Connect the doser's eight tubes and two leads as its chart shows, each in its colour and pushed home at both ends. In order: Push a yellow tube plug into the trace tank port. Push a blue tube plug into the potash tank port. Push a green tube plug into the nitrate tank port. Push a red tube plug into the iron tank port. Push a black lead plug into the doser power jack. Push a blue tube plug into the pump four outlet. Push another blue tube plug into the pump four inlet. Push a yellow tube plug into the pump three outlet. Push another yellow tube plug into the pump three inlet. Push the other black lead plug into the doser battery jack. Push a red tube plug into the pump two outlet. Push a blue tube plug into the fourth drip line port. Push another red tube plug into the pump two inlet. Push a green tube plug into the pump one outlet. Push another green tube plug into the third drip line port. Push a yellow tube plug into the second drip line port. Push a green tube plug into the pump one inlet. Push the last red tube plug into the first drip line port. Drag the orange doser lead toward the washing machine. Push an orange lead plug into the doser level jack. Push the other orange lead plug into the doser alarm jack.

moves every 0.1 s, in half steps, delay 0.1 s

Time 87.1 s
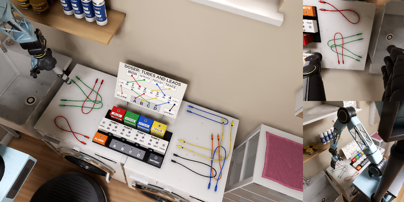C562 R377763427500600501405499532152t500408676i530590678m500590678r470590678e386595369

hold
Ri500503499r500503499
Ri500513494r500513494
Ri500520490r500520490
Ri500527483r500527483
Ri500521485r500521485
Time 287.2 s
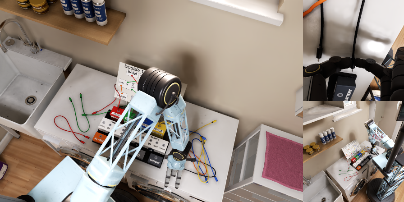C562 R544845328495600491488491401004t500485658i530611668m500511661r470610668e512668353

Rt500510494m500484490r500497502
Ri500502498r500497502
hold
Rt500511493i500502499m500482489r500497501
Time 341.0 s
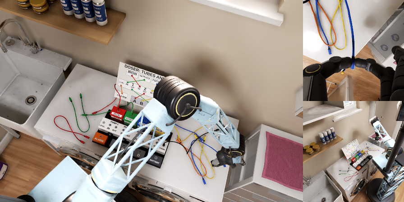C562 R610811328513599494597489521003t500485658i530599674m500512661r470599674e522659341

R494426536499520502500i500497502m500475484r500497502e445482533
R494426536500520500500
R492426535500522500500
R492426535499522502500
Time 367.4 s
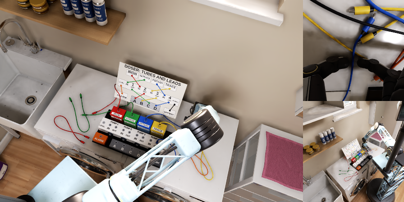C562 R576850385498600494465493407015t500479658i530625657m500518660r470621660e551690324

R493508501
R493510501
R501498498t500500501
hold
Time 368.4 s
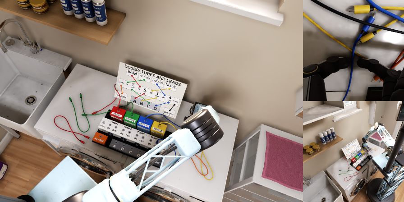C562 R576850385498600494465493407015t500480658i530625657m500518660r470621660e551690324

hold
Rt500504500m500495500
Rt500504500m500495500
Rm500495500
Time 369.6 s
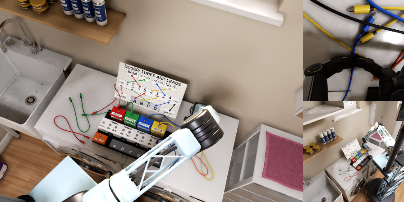C562 R576850385498600494465493407000t500488658i530621660m500508661r470621660e551690324

Ri500492506r500492506
Ri500492506r500492506
Ri500492505r500492505
Ri500492505r500492505
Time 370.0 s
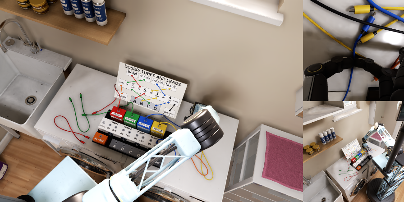C562 R576850385498600494465493407000t500489658i530611667m500508661r470611668e551690324

R500498500i500492505r500492505
R500496500i500492505r500492505
R500492500i500492505r500492505
R500490500i500494503
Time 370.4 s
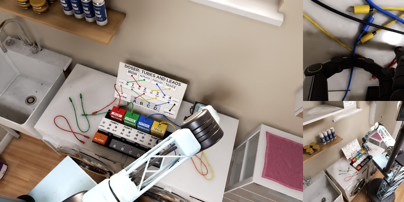C562 R576850385498600493465493407000t500489658i530604672m500508661r470604672e550690324

R500490500
Ri500498501
Ri500497501
hold
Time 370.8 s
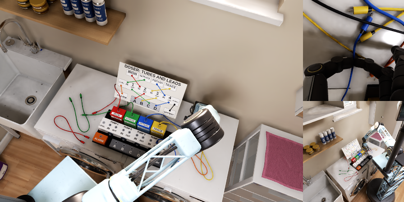C562 R576848385498600494465493407000t500489658i530599675m500508661r470599675e550688324

hold
Ri500498501
hold
R495494509
R485486519
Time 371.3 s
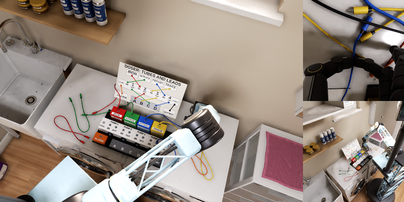C562 R576848385498600494465493407000t500489658i530595676m500508661r470599675e550688324

R481476526500494500500
R486472524500484500500
R496472520500474500500
R500474516500466500500
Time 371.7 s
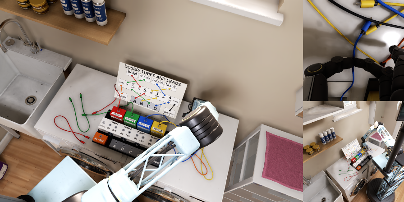C562 R573844389498600494470493405000t500489658i530594677m500508661r470599675e549686325

R505476512500462500500
R506476510502460501500
R510478510502460501500e505494491
R513480510500460500500
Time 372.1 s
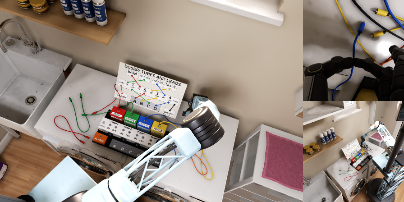C562 R574839392500600494496494400000t500489658i530594677m500508661r470599675e550684323

R512482511500462500500t500508496
R515484510500462500500
R520484509500462500500
R521488507502462501500
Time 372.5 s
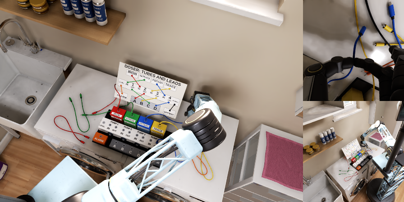C562 R577835394502600494525494403000t500489658i530594677m500508661r470599675e551684321

R522490510502460501500
R523490508500460500500
R521492507500462500500t500508495
R519494506500466500500
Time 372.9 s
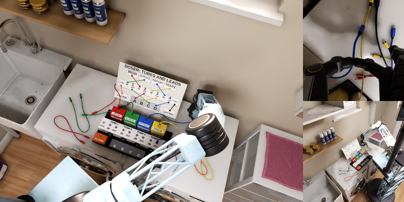C562 R582832396503600495552494415000t500488659i530594677m500509661r470599675e554686318

R515494506502476501500
hold
R502500501500498500500
R500500500
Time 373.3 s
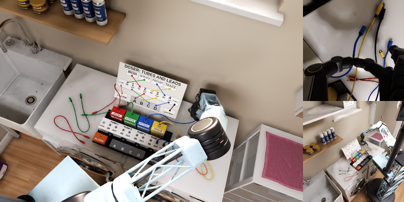C562 R585831397503600496566495425000t500488659i530594677m500509661r470599675e555688316

hold
hold
hold
R494514494499498497500
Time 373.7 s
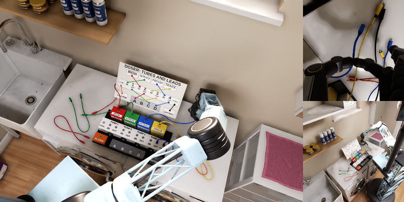C562 R585831397503600496566495425000t500488659i530594677m500509661r470599675e555688316

R487532490497496496500e490504517
R481548485497494496500
R477556483497492496500
R480558482497492498500
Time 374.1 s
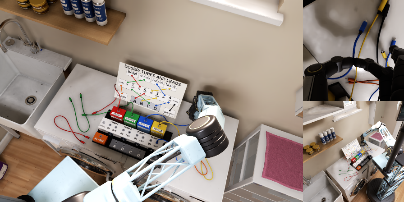C562 R583837396505600495568493427000t500488659i530594677m500509661r470599675e554689319

R486554488498494499500
R493542496
R497530498
R500514500
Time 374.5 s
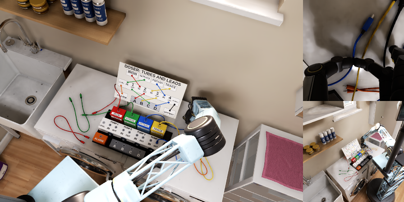C562 R579848393506600494571491430000t500488659i530594677m500509661r470600675e554696321

hold
R501508498502498501500
Ri500499500r500498501
hold
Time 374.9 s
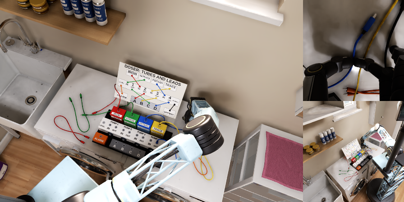C562 R579849393508599493571489430000t500488659i530595676m500509661r470601674e553697322

R500500500500500500500
hold
Rr500497501
hold
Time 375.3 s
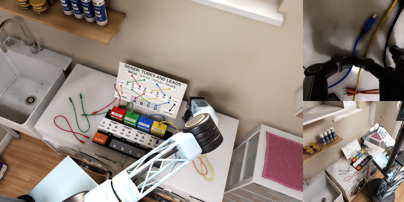C562 R579849393509599491571488431000t500488659i530595676m500509661r470601674e553696323

Rr500497501
Rr500495502
hold
R500500500500500500500r500495502
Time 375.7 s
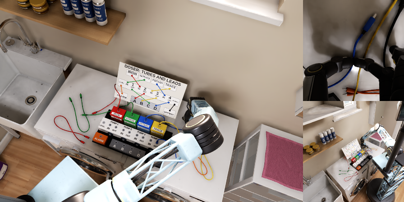C562 R579849393508599492571488431000t500488659i530595676m500509661r470600674e553696323

hold
hold
hold
Ri500501500m500487492r500498501
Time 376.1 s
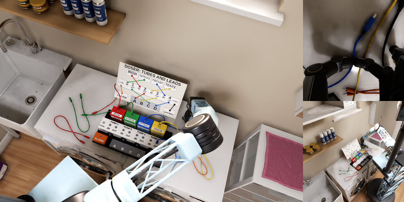C562 R579849393509599491571488431000t500488659i530595676m500509661r470597675e553696323

Rt500501496i500509496m500495495r500507497
Rt500490498i500520489m500509498r500516491
Rt500482501i500518489m500518499r500521487
Rt500482502i500516489m500520500r500516489
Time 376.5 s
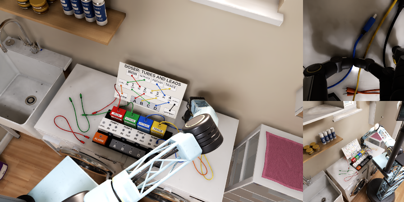C562 R579849393509599492571488431000t500486657i530604672m500510659r470604672e553696323

Rt500489502i500513489m500512501r500513490
hold
Rr500505496
Rt500498500
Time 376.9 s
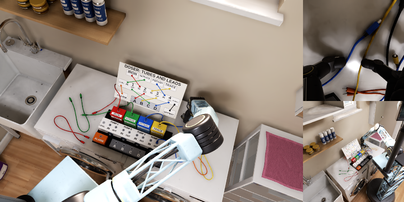C562 R579849393508599492571488431033t500471659i530622659m500527660r470623659e553696323

Rt500499499i500501500
hold
hold
Rt500501500
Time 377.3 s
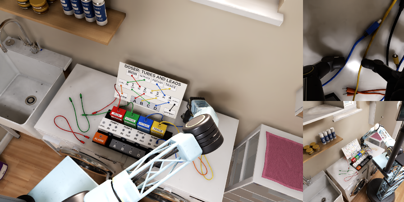C562 R579849393508599492571488431035t500470658i530625656m500528660r470625657e553696323

hold
R500498500
R501488498503500504500
R501474498504500505500
R503456499
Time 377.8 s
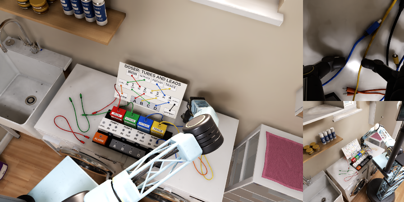C562 R579848393507600493571490430034t500470658i530625657m500528660r470625657e554695321

R499442502
R497432501
R500430500t500502500m500498500
R501440498t500501499m500497499r500499501
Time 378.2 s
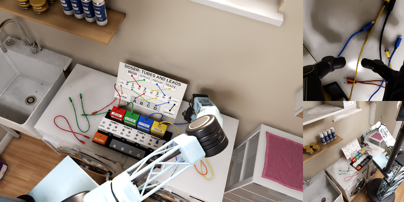C562 R579837393507600494571491430034t500470658i530625657m500528660r470625657e554687318

R500454500t500503499i500497503m500494498r500497503
R499476502t500500499i500500499m500499500r500499500
Rt500502499i500499501m500497499r500499501
Rt500500501i500502498m500502501r500502498
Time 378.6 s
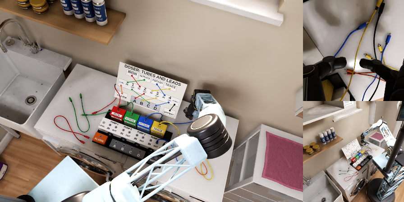C562 R579827393507600494571491431028t500472657i530622659m500523659r470622659e554680315

hold
R501500498500498500500t500501501m500499501
R506502501500486500500t500505500m500496500e499502502
R510504506500472500500m500495500
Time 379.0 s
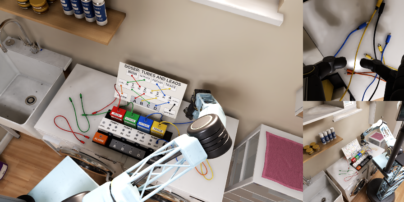C562 R579828393507600494572491431029t500472658i530622660m500524660r470622660e554681315

R513508510500458500500t500505500m500495500
R516510509500448500500
R519512511499442502500t500499500m500500501
R521510512498440499500t500501498i500502498m500496498r500502498
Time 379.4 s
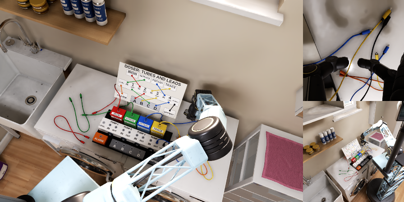C562 R582829395508600496588491454018t500478658i530621660m500519660r470621660e555684314

R520512513498440499500t500501500i500504497m500499500r500504497
R521512512500440500500t500501500m500498499
R521512512500440500500t500503499i500501499m500495498r500501499e511526488
R519512511500440500500t500501500i500502498m500500501r500502498e509524491
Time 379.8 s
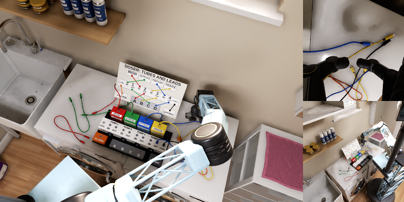C562 R587831398509600498600491496015t500478658i530623659m500517659r470623659e559691311

R518512512500438500500m500502501
R517516510500438500500t500500501
R520518509501440498500
R517520510499440497500
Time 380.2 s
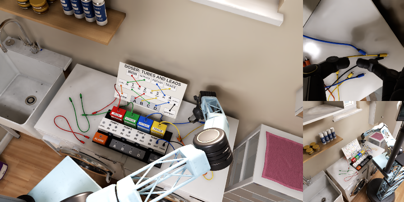C562 R591834400509600502591491541014t500479657i530625657m500517660r470625657e561697309

R515520510499440497500
R512522507500442500500
R508526502500450500500
R504532500501462498500
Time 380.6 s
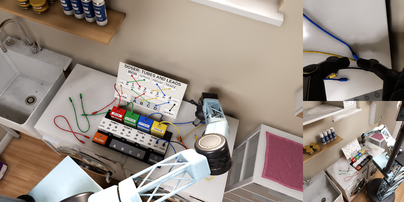C562 R595839402508600505561491579015t500479658i530625657m500518660r470625657e563707306

R501538503501480498500
R500538500
R500524500
hold
